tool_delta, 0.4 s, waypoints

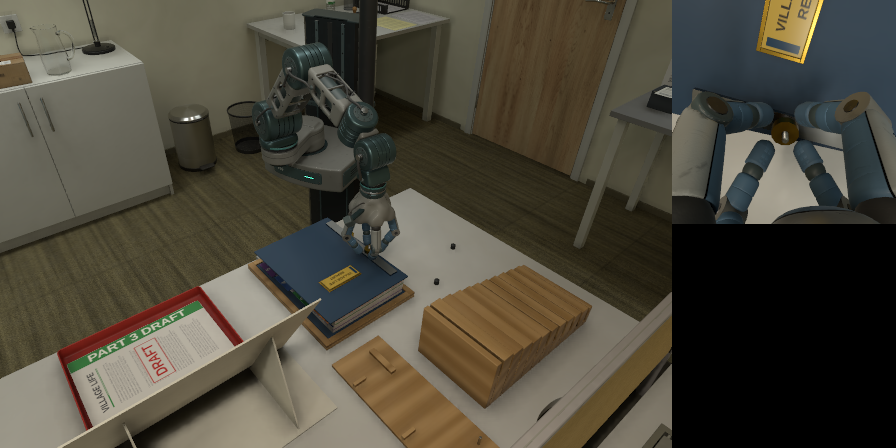R 77 756 934, -1 100 0, -16 0 99, 34, tips 0 -26 157, 27 0 157, 0 27 157, -26 0 157. Base. Camera 1597, 0 59 81, 100 1 0

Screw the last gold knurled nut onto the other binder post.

R500500500500500503490t500507498i489500496m500490497r511500497
